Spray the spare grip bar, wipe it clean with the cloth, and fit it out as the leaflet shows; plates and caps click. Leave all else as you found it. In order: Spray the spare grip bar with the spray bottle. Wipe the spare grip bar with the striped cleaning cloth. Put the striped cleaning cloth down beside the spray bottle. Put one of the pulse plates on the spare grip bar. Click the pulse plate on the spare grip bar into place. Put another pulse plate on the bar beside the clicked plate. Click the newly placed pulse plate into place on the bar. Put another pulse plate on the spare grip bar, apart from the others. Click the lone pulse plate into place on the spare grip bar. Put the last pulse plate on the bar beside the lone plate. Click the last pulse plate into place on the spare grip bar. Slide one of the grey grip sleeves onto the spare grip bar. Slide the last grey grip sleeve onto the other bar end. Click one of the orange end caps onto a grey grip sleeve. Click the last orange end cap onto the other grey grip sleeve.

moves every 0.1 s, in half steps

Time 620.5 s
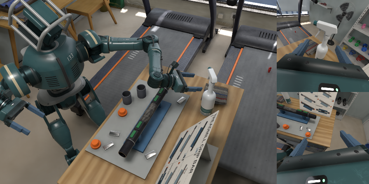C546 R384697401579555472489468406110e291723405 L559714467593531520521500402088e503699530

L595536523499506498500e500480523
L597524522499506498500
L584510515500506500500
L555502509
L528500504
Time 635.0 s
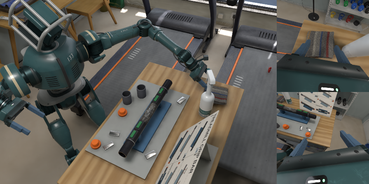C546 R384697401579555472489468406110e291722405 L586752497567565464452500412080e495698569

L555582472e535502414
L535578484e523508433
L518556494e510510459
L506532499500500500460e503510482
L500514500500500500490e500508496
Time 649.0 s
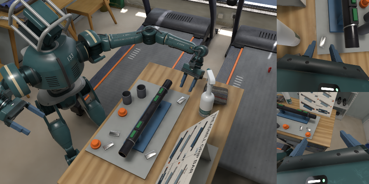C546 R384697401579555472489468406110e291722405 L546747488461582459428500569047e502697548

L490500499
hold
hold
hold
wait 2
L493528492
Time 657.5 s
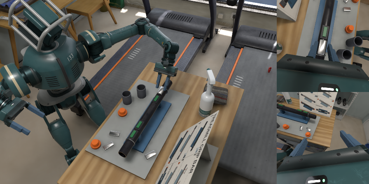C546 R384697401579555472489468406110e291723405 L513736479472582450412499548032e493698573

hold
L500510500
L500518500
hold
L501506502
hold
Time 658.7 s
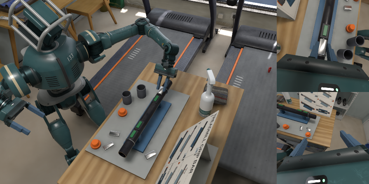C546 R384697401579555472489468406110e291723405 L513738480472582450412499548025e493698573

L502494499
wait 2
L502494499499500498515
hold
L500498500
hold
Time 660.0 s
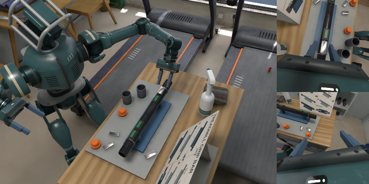C546 R384697401579554472489468406110e291723405 L517729476470581449413500550040e494697571

L531492388494510506500
L525510382493510504500
L511524382491510505500
L499530382491510505500
L483536382491510505500
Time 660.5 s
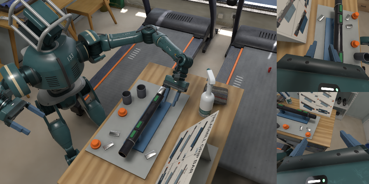C546 R384697401579555472489468406110e291723405 L520732446461576447418499558040e502692543

L473540384491510505500
L464544389491508505500
L457546393490508503500
L450546397492508502500e485524409
L449544402493508504500e479524410
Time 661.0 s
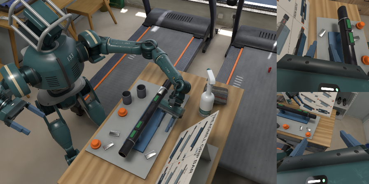C546 R384697401579555472489468406110e291723405 L510743418454570446424500565040e501698517

L456538422493508504500
L466530443495506503500
L483514471
L494504490
hold
L500500500
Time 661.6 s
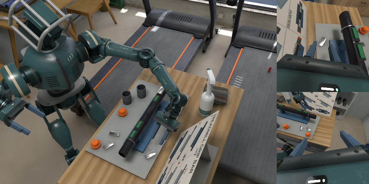C546 R384697401579555472489468406110e291723405 L504748408450568446426500567040e497702504

hold
hold
hold
L487526487500500500496
L472552472
L462572464
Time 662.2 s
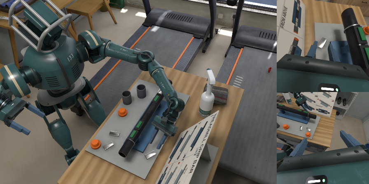C546 R384697401579555472489468406110e291723405 L500755404450568446426500567036e496705502

L464570463498502501500
L475554473
L486530485
L495510496
hold
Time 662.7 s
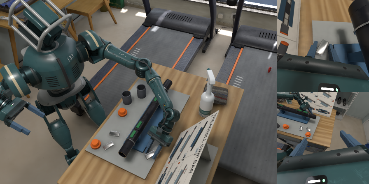C546 R384697401579555472489468406110e291723405 L495765399450567446427500568036e492712496

hold
L502500499500500500479
hold
hold
hold
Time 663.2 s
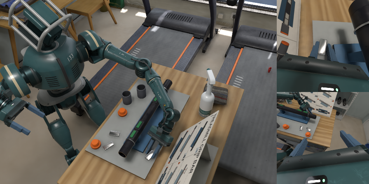C546 R384697401579555472489468406110e291723405 L495765399450567446427500568026e492712496

hold
hold
L516482519
L535462540500498500500
L554444563500494500500
L558440577500492500500
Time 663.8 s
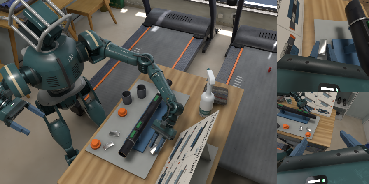C546 R384697401579555472489468406110e291723405 L501758407451567445425500567025e497708504

L560436585500492500500e533458587
L559436588500492500500
L555440593500492500500
L551444598500492500500
L541446601501492502500
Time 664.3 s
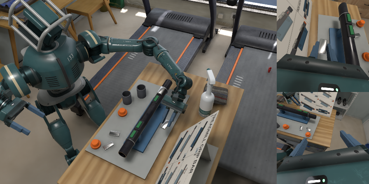C546 R384697401579555472489468406110e291723405 L517742430456567441420501560025e503699528

L528450606501490502500
L513456611500490500500
L499460615500492500500
L482466615500492500500
L474474613500492500500
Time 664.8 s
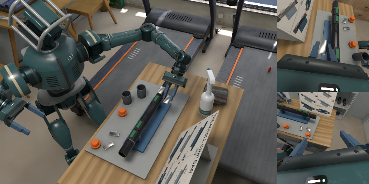C546 R384697401579555472489468406110e291723405 L519731459461567437415501553025e500697558

L471484608501492502500
L473498595501494502500
L481518562501496502500
L491532531
L497526511
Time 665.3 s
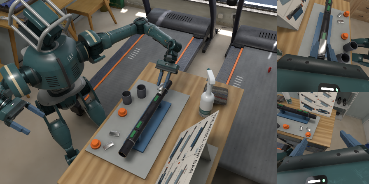C546 R384697401579555472489468406110e291723405 L513732479464567435412500548025e490699577

L499510503500500500500
hold
L500500500
hold
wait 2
L491500485
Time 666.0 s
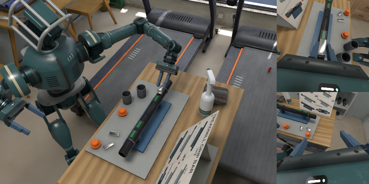C546 R384697401579555472489468406110e291723405 L513734480464567435412500548025e490699578

L482502466
L475504450
L472506445
L475512454
L484516473
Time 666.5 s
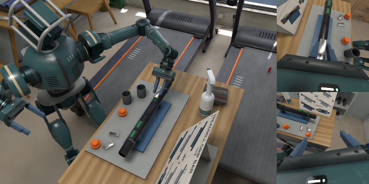C546 R384697401579555472489468406110e291723405 L507735469464567435412500548025e494699572

L493512488
hold
hold
hold
L500508500
L501516502
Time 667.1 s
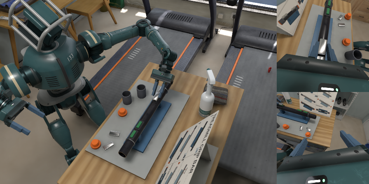C546 R384697401579555472489468406110e291723405 L506737467465567435412500548025e494699571

L501514502
L501506502500498500510
L501502502500498500507
hold
hold
L500498500
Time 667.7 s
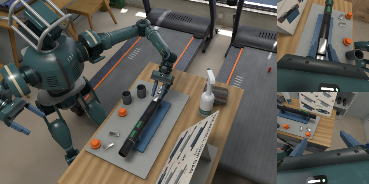C546 R384697401579555472489468406110e291723405 L507739467465567434412500547032e494699571

L500490500
L500480500
L500484500
hold
hold
L500498500500500500482
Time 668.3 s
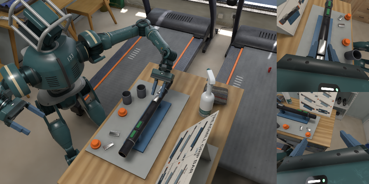C546 R384697401579555472489468406110e291723405 L507736467465567435412500547032e494699571

hold
hold
hold
L499502498
L498510497
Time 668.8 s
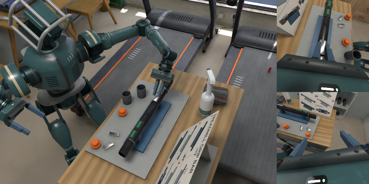C546 R384697401579555472489468406110e291723405 L507736467465567435412500547014e494699571

L497520495
L499526494
L497534495
L499536498
hold
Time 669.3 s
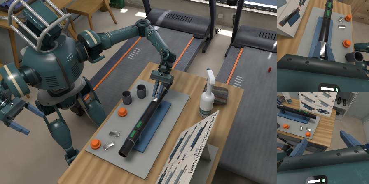C546 R383697401579554472489468406110e291723405 L506737465465565433412501547014e494699571

hold
L502516508
L504502511508502498518
L505498509
hold
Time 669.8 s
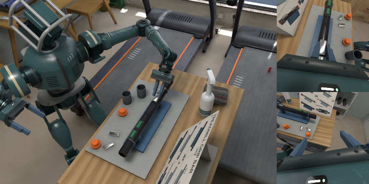C546 R384697401579555472489468406110e291723405 L507737467465567435412500548023e494699571

hold
hold
L500508500
L500516500
L500516500
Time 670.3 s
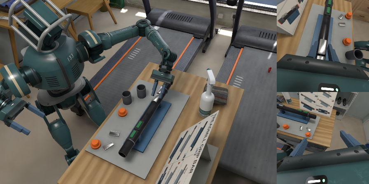C546 R384697401579555472489468406110e291722405 L507738467465567435412501548032e494700571

hold
hold
L500500500500500500483
hold
hold
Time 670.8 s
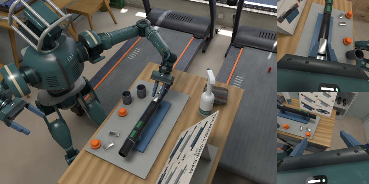C546 R384697401579555472489468406110e291723405 L506739467465567435412500548026e494700571

hold
hold
L502496499
L502494499
L502492499
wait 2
L502492499498498501515
hold
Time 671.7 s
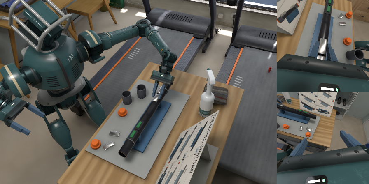C546 R384697401579555472489468406110e291722405 L507738467465567434412500548030e494700571

hold
hold
hold
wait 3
L504472511502502499500
L514442520502506499500
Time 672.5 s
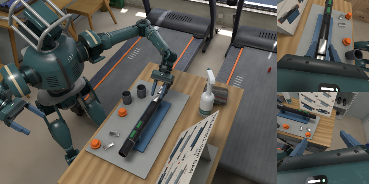C546 R384697401579555472489468406110e291723405 L507736468465567435412500548040e494699572

L536420518505514497500
L553418510509522495500
L557434499509522495500
L548456495507518496500
L527478495503510498500
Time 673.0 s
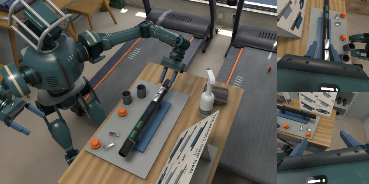C546 R384697401579555472489468406110e291723405 L518720470458571444420500560040e499696560

hold
L502500499
hold
B500500501
B498500509
B495499523
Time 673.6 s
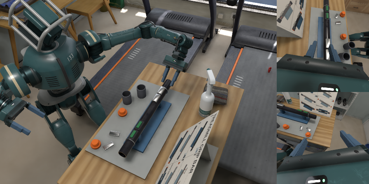C546 R384697401579555473489468406110e292723404 L520718471458572445421500561040e499695559

B492498539
B490497553
B488496564
B486496571
B486496572
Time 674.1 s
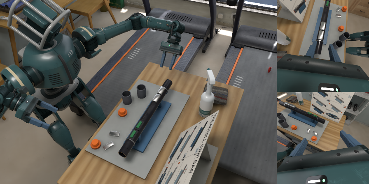C546 R401697408583555489508468406110e309723394 L520718504469572438410500544040e482695586

B486496569
B488496562
B490497551
B493498537
B496499520
